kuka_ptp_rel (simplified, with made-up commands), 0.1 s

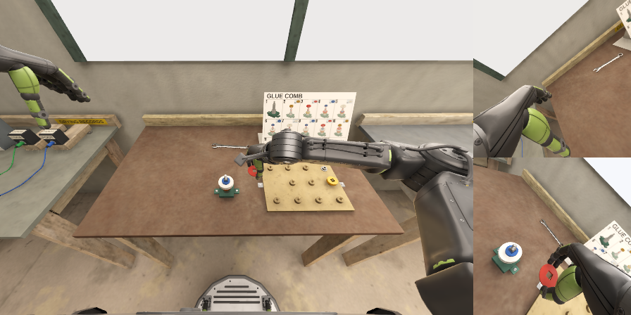R joints 83 38 -88 119 49 -75 69, 465 -63 128, 2 1 -100, 95 30 2, 45, tips 15 16 125, 24 75 125, 6 76 125, -10 41 61, -21 40 55. L joints 106 75 -63 103 86 -97 27, 434 392 380, 0 0 -100, -100 0 0, 96, tips 15 12 123, 21 -106 124, 4 -106 125, -13 -107 122, -28 -104 102. Torso joints 454. Base. Head 0 46. Camera 104 1 563, 69 0 -72, 0 -100 0

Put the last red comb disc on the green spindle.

R: PTP_REL {A1 0.28, A2 -4.10, A3 0.49, A4 -2.58, A5 0.13, A6 -1.70, A7 1.12}
R: GRIP(30.4)
